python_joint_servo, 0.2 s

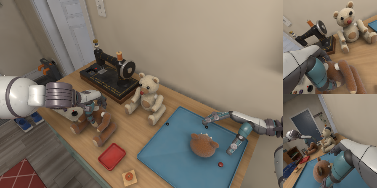R joints 110 23 -68 42 140 -95 -29, 843 -74 82, -75 42 -51, 41 90 14, 119, tips 21 -12 152, 30 129 154, 6 129 154. L joints -15 96 52 134 -124 77 -104, 615 408 90, 1 2 -100, -92 -38 -2, 70, tips 20 -13 153, 33 -104 155, 5 -103 154. Torso joints 269. Base. Camera 385 -106 678, 53 50 -69, 65 -76 -6
right.servo_j([1.928, 0.397, -1.193, 0.728, 2.447, -1.659, -0.511])
right.gripper.move(0.119)
right.move_thumb(0.021, -0.012, 0.152)
right.move_index(0.030, 0.129, 0.154)
right.move_middle(0.006, 0.129, 0.154)
left.servo_j([-0.270, 1.675, 0.916, 2.332, -2.167, 1.343, -1.820])
left.gripper.move(0.070)
left.move_thumb(0.020, -0.013, 0.153)
left.move_index(0.033, -0.104, 0.155)
left.move_middle(0.005, -0.103, 0.154)
torso.move(0.269)
base.move(0.000, 0.000, 0.000)

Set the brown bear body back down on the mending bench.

right.servo_j([1.876, 0.445, -1.179, 0.863, 2.445, -1.591, -0.475])
left.servo_j([-0.270, 1.675, 0.917, 2.331, -2.164, 1.343, -1.822])
left.gripper.move(0.071)
left.move_thumb(0.019, -0.013, 0.153)
left.move_index(0.033, -0.105, 0.155)
left.move_middle(0.005, -0.104, 0.154)
